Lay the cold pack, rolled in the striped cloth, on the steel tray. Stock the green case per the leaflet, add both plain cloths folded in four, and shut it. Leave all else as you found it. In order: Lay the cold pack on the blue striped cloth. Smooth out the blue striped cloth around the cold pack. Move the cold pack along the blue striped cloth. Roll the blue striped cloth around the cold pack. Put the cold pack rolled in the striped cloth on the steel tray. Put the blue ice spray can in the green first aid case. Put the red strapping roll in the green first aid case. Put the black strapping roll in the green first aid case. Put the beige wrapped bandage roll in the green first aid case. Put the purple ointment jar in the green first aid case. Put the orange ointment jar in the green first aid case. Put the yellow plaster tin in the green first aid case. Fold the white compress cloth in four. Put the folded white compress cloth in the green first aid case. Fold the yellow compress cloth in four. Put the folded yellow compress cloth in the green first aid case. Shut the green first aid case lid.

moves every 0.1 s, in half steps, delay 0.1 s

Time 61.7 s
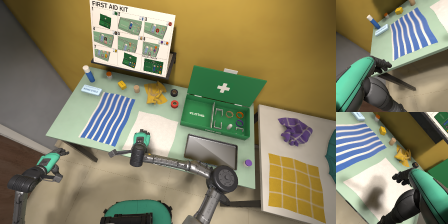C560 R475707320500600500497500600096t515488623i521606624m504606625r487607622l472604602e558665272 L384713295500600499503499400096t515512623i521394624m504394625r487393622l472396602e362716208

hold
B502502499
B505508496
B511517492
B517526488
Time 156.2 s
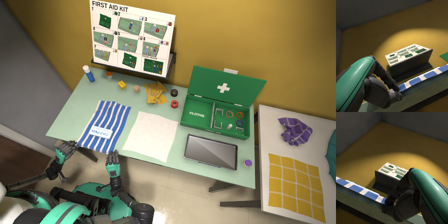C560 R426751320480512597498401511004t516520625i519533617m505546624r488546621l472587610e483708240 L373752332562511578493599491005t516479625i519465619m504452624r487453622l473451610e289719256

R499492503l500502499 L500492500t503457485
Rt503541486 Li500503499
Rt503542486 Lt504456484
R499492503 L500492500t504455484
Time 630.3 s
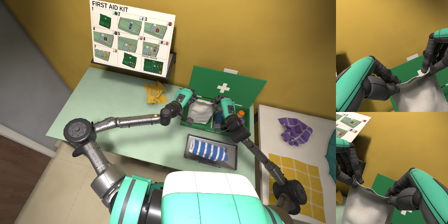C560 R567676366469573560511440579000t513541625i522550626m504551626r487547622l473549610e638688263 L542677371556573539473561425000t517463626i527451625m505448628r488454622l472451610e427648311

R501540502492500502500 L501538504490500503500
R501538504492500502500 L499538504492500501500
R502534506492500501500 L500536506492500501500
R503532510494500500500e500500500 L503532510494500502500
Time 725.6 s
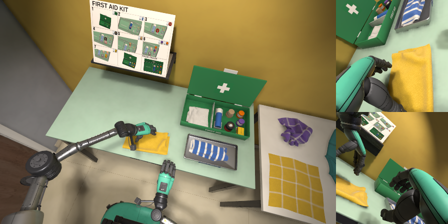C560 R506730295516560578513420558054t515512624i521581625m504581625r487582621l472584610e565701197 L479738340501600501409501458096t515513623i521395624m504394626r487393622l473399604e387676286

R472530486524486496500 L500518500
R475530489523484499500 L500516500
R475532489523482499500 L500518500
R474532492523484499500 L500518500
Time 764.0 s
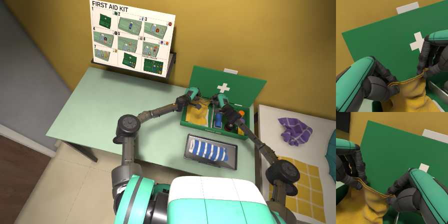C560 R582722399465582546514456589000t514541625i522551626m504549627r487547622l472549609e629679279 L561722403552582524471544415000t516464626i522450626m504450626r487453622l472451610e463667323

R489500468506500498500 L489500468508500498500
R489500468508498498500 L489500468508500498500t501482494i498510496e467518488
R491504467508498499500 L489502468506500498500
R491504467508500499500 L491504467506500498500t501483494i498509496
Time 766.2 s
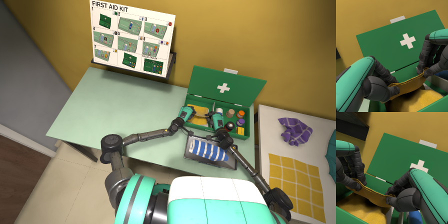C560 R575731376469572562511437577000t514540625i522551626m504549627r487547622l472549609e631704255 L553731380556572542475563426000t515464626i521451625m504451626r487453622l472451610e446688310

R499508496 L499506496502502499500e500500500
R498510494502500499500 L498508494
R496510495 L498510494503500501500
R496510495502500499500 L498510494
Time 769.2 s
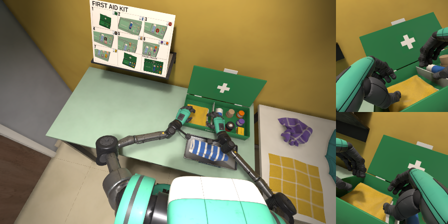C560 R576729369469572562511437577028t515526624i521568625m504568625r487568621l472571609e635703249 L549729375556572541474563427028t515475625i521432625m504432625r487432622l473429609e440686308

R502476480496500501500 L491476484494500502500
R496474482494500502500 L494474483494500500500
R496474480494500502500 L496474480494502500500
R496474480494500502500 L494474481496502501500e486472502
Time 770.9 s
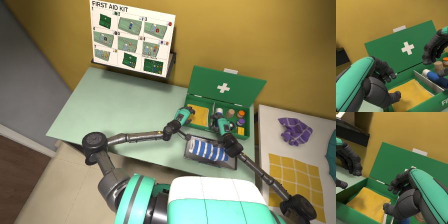C560 R574714359468577555512445583033t515523624i521571625m504571625r487572621l472574609e644691248 L545715365555577534472555421033t515477625i521429625m504429625r487428622l473426609e432674306

R514468523499504492500i500510500r500510500l500510500 L472494499500506500500t500517500i500484500m500484500r501487500l500484500
R519458532498506488500r500506500 L461492498500508500500t500516500i500485500m500485500r500486500
R521452539499508485500 L454490500500508500500r500488500
R522454541501508485500 L454490500500508500500l500496499
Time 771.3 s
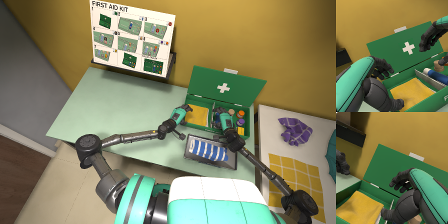C560 R579706365476579556511445583054t515513624i521581625m504582625r487582621l472583609e644687254 L537713365556577531468555423070t515496625i521411625m504411625r487411622l472410609e425671302

R522454541501506485500 L454490500500510500500
R523454543499506485500 L456490500500510500500
R521456544500508487500 L456492500500510500500
R519456544500508487500e488474540 L456492500498508501500
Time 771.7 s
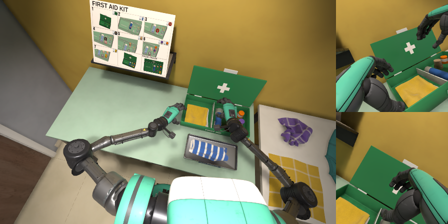C560 R584697375487581557509444582054t515512624i521581625m504582625r487582621l472584609e642683262 L528711365558577528463555425073t515498625i521410625m504410625r487408622l472408608e419667295

R519458546499508485500e488472540 L454492500498508501500
R519460546501508485500e483474539 L454490500500510500500
R517462547501508489500 L454492500500510500500
R518462549500508494500 L454492500500508500500
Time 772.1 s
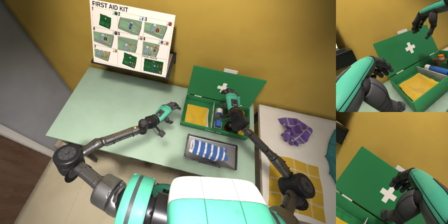C560 R588689385499582557509443582054t515512624i521581625m504582625r487582621l472584609e639677270 L518710364560577523458555428073t515498625i521410625m504410625r487408622l472408608e414663288

R519464551499508496500 L454492500500508500500
R517464551499510496500 L454490500500508500500
R517464553499510496500 L456490500500510500500
R517466553499510496500 L456492500499510498500
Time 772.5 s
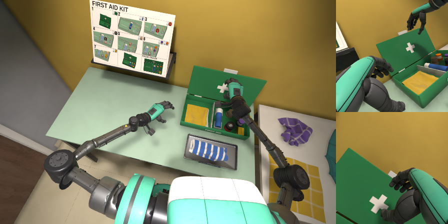C560 R592681396505583556512444582054t515512624i521581625m504582625r487582621l472584609e633673278 L509708364561577520453555430073t515498625i521410625m504410625r487408622l472408608e411660282

R518466555499510496500 L454492500499508498500
R516468556499510496500 L454492500498508501500
R516470556499510498500e457464537 L456492500498510501500
R516472554499510498500 L458492499500510500500
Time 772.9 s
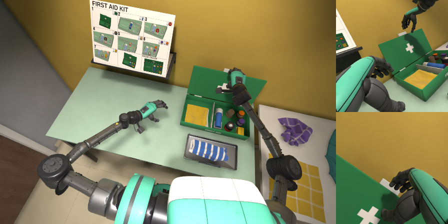C560 R595676406510584554516445582054t515512624i521581625m504582625r487582621l472584609e626668285 L500706364562577516450554433073t515498625i521410625m504410625r487408622l472408608e409659279

R512478542499508498500 L468492500
R506488525499504498500 L479496501500504500500
R504494511
hold
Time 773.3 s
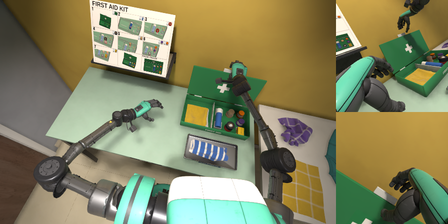C560 R598672414513584553519446582054t515512624i521581625m504582625r487582621l472584609e618662290 L494705364563577513447555435073t515498625i521410625m504410625r487408622l472408608e408657276

hold
hold
R500500500
R501500504
R502502508
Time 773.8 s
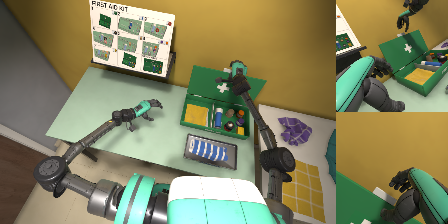C560 R598672414513584553519445582054t515512624i521581625m504582625r487582621l472584609e617662291 L494705364563577513447555435073t515498625i521410625m504410625r487408622l472408608e408657276

R502502508
R503502510
R503502510500502500500
R503502510
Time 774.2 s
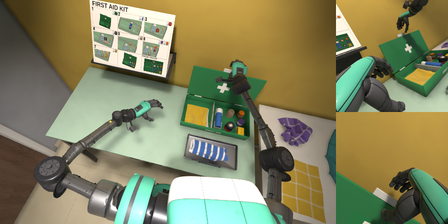C560 R599672416513584553519446582054t515512624i521581625m504582625r487582621l472584609e615662292 L494705364563577513447555435073t515498625i521410625m504410625r487408622l472408608e408657276

R503504510
R503504510
R502506508
R502506508
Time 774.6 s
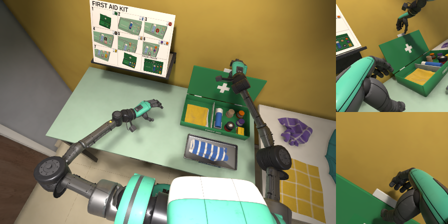C560 R599673419513584553520446582054t515512624i521581625m504582625r487582621l472584609e613661293 L494705364563577513447555435073t515498625i521410625m504410625r487408622l472408608e408657276

R503506510
R503506510
R502506508
R502508506
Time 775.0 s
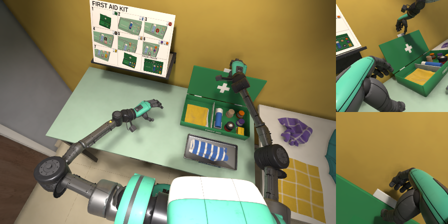C560 R600675420513584553520446582054t515512624i521581625m504582625r487582621l472584609e611661294 L494705364563577513447555435073t515498625i521410625m504410625r487408622l472408608e408657276

R502508506
R502510506
R502510506
R502510506
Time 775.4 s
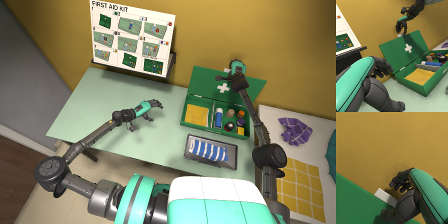C560 R600676422513584553520446581054t515512624i521581625m504582625r487582621l472584609e609662294 L494705364563577513447555435073t515498625i521410625m504410625r487408622l472408608e408657276

R499508504
R501508504
R501510504
R501510502
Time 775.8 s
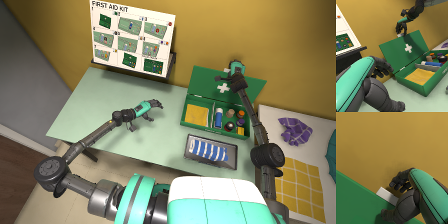C560 R600679423513584553520446581054t515512624i521581625m504582625r487582621l472584609e608662295 L494705364563577513447555435073t515498625i521410625m504410625r487408622l472408608e408657276

R501512502
R501510502
R500510500
R499510498
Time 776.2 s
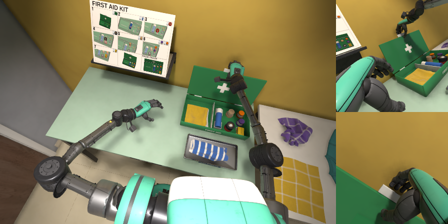C560 R600681423513584553520446581054t515512624i521581625m504582625r487582621l472584609e607663295 L494705364563577513447555435073t515498625i521410625m504410625r487408622l472408608e408657276

R500512500
R500512500
R500512500
R500510500
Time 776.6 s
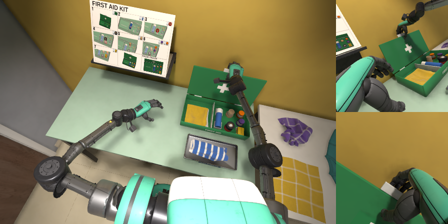C560 R600684423513584553520446581054t515512624i521581625m504582625r487582621l472584609e607664295 L494705364563577513447555435073t515498625i521410625m504410625r487408622l472408608e408657276

R500508500
R499506498
R499504498
hold
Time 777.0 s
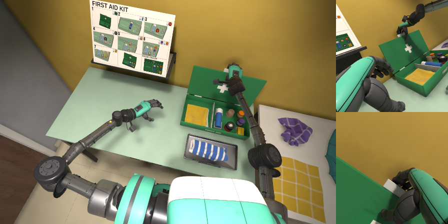C560 R600686423513584553520446581054t515512624i521581625m504582625r487582621l472584609e607665295 L494705364563577513447555435073t515498625i521410625m504410625r487408622l472408608e408657276

hold
Rt500503500i500498500m500498500r500498500l500497500
R499498498t500505500i500495500m500495500r500495500l500495500
R498496494m500495500
R499496492t500506500m500499500
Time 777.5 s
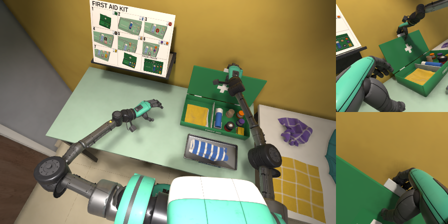C560 R600686423513584553520446581048t515515624i521578625m504579625r487579621l472580609e608665294 L494705364563577513447555435073t515498625i521410625m504410625r487408622l472408608e408657276

R501496489t501515498i500493499m500497499
R498496488t501521496i500490498m500495499l500498500
R496498489501500502500t500496500i500501500m500499500l500499500
R498498488
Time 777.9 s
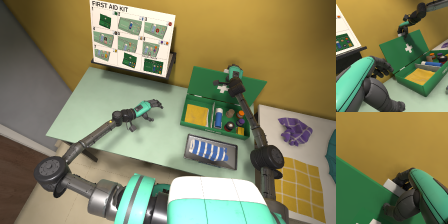C560 R600685421513584553520445581025t516532622i521570624m504574625r487577621l472578609e611667293 L494705364563577513447555435073t515498625i521410625m504410625r487408622l472408608e408657276

R498496488t499485502i500507501
R498496488t499494501
R498496488t500499500i500501500
R496496489
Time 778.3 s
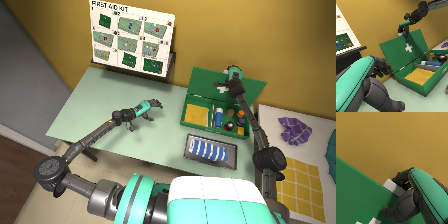C560 R599685419513584553520445581044t515517624i521577625m504576625r487577621l472579609e613667292 L494705364563577513447555435073t515498625i521410625m504410625r487408622l472408608e408657276

R496496489l501500501
R498498488e516498492
R498498486
R498498488l500501500
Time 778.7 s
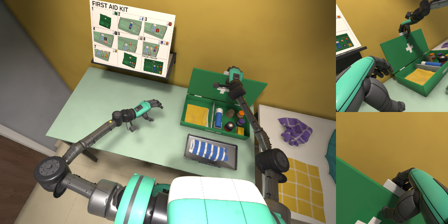C560 R599684416513584553520445581044t515518624i521577625m504576625r487577621l473579610e617668290 L494705364563577513447555435073t515498625i521410625m504410625r487408622l472408608e408657276

R496496489502500499500
R496498489
R498498488l500499499
R498498488
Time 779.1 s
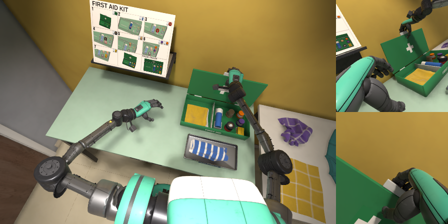C560 R598684414513583554520444581044t515518624i521577625m504576625r487577621l473580610e619669289 L494705364563577513447555435073t515498625i521410625m504410625r487408622l472408608e408657276

R496498489l499499500
R496498489
R498498488l500499500
R498498488
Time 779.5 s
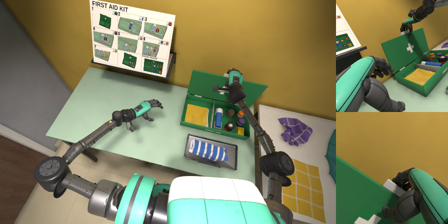C560 R597683412513583554520444581044t515518624i521577625m504576625r487577621l472580609e620669288 L494705364563577513447555435073t515498625i521410625m504410625r487408622l472408608e408657276

R496498489
R496500489
R498500488
R498500488
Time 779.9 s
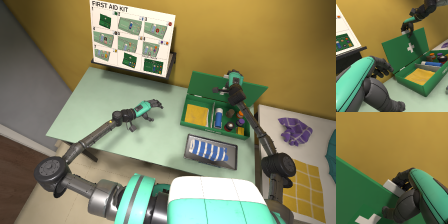C560 R597683409513583554520444581044t515518624i521577625m504576625r487577621l473579609e623670286 L494705364563577513447555435073t515498625i521410625m504410625r487408622l472408608e408657276

R498498488
R496498489
R496500489
R498500488
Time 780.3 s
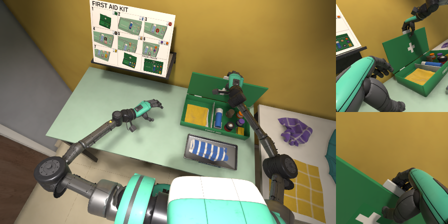C560 R596683406513583554520444581044t515518624i521577625m504576625r487577621l473579609e624671285 L494705364563577513447555435073t515498625i521410625m504410625r487408622l472408608e408657276

R498500488
R496500489
R496500489
R498500488
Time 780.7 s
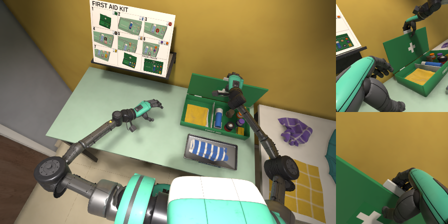C560 R596683404513583554520444581044t515518624i521577625m504576625r487577621l473578609e626672284 L494705364563577513447555435073t515498625i521410625m504410625r487408622l472408608e408657276

R498500488
R499500490
R498500492
hold
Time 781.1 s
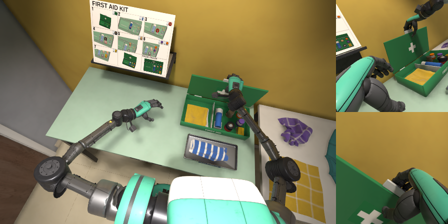C560 R595683402513583554520444581044t515518624i521577625m504576625r487577621l473578609e627672283 L494705364563577513447555435073t515498625i521410625m504410625r487408622l472408608e408657276

R499500498
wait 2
R498500494502500499500t500502500i500498500m500498500r500498500l500497500
R496500489t500503500i500499500m500499500r500496500
R495504478t501511499i500495500m500497500r500497500e515500487
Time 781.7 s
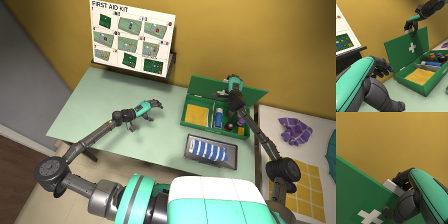C560 R595684401513583555520444580042t515518624i521576625m504575625r487576621l473577609e628673282 L494705364563577513447555435073t515498625i521410625m504410625r487408622l472408608e408657276

R494506468t500501500i500499500m500499500
R491506465502498499500t500509498i500494499m500496499
R491508465t499496501i500499500m500499500
R491508467500500500500i500500501
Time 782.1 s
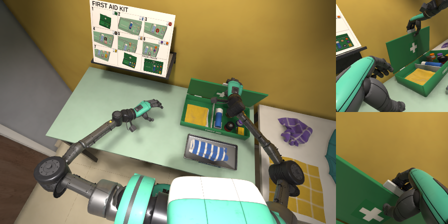C560 R593685394513582556519443580031t515526623i521571625m504572625r487574621l473576609e632674278 L494705364563577513447555435073t515498625i521410625m504410625r487408622l472408608e408657276

R493512466
R491512467i500501500
R493512466
R491514467500500500500
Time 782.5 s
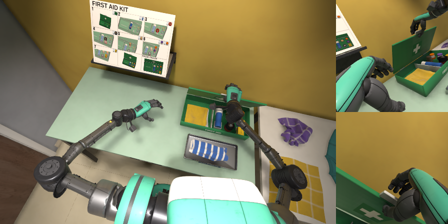C560 R591687387513582556520443580037t515520625i521573626m504573625r487574621l473576609e635677275 L494705364563577513447555435073t515498625i521410625m504410625r487408622l472408608e408657276

R492516469
R493518471e513504483
R493520471
R494518470502500499500
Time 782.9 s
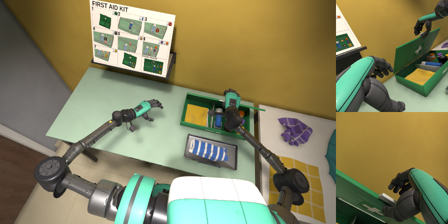C560 R590691381513582556519443580038t515520625i521573625m504573625r487574621l473576609e636678272 L494705364563577513447555435073t515498625i521410625m504410625r487408622l472408608e408657276

R493522471t501501499
R493522473
R493524473
R494524475
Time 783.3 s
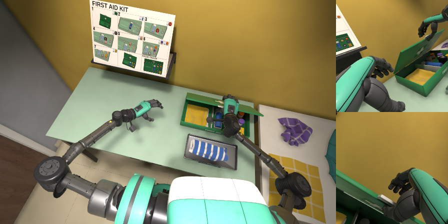C560 R588696375514581557519442579037t515520624i521573625m504573625r487574621l473576609e639681268 L494705364563577513447555435073t515498625i521410625m504410625r487408622l472408608e408657276

R494524475t500501500
R494526475
R494526477502500499500
R495528478
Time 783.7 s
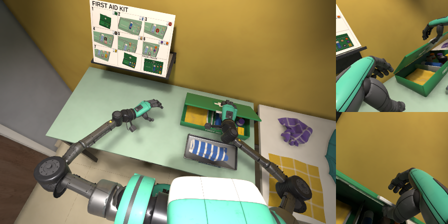C560 R587700370514581557519442579038t515520624i521573625m504573625r487574621l473576609e639683265 L494705364563577513447555435073t515498625i521410625m504410625r487408622l472408608e408657276

R495528478e505506490
R495530478
R496528480t500502501
R496530482
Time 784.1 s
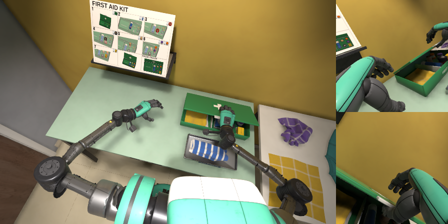C560 R586708365514581557519441578037t515520624i521573625m504573625r487574621l473576609e641686262 L494705364563577513447555435073t515498625i521410625m504410625r487408622l472408608e408657276

R496532482
R495532485t499501500
R495532485502500499500
R496532487
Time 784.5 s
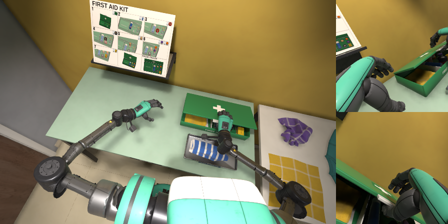C560 R585714361514581558519441578037t515521625i521573625m504573625r487574621l473576609e640689259 L494705364563577513447555435073t515498625i521410625m504410625r487408622l472408608e408657276

R498532488
R499524492t500501499
R500516494
hold
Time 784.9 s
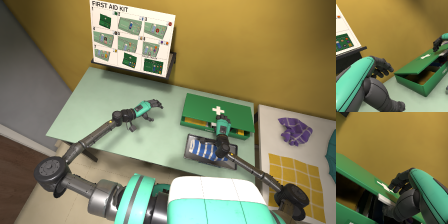C560 R585720359514580558519440578036t515521625i521573625m504573625r487574621l473576609e640691257 L494705364563577513447555435073t515498625i521410625m504410625r487408622l472408608e408657276

hold
Rt500500499
Rt500499500
Rt500500501
R499500498t500500501
R499502498e501494504
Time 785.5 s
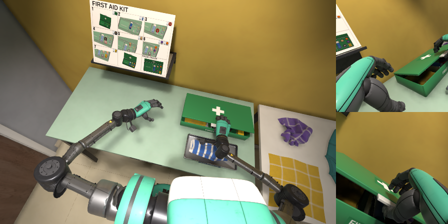C560 R585721359514580558519440578038t515520625i521573625m504573625r487574621l473576609e640692257 L494705364563577513447555435073t515498625i521410625m504410625r487408622l472408608e408657276

R499504498t500502500
R499504498
R499506498
R499508498t501502499
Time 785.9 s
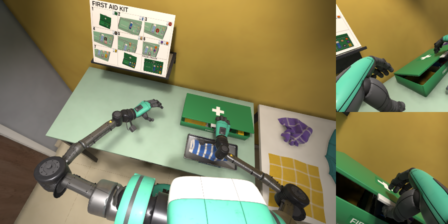C560 R584722358514580558519440578037t515520625i521573625m504573625r487574621l473576609e640691257 L494705364563577513447555435073t515498625i521410625m504410625r487408622l472408608e408657276

R499508498
R499508498
R499506498
R499506496
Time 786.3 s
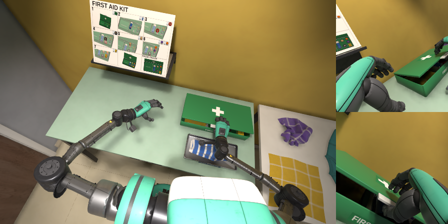C560 R584724358514580558519440578036t515521624i521573625m504573625r487574621l473576609e640692257 L494705364563577513447555435073t515498625i521410625m504410625r487408622l472408608e408657276

R499506496
R499508498
R499508498t500500501
R499506498
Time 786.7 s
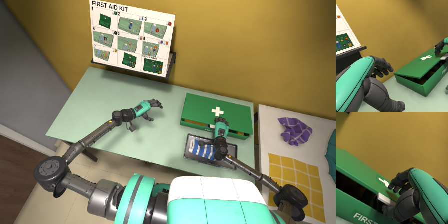C560 R584726358514580558519440578037t515521624i521573625m504573625r487574621l473576609e640693257 L494705364563577513447555435073t515498625i521410625m504410625r487408622l472408608e408657276

R499506498
R499506498t500501500
R499506498
R500506500
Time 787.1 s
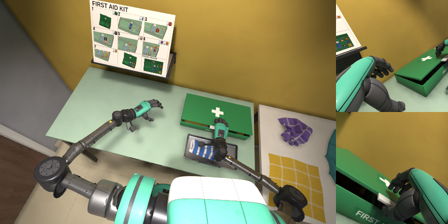C560 R584727357514580558519440578038t515520625i521573625m504573625r487574621l473576609e639693256 L494705364563577513447555435073t515498625i521410625m504410625r487408622l472408608e408657276

R499508498t500501499
R499508498t500502499
R499506498
R501506497
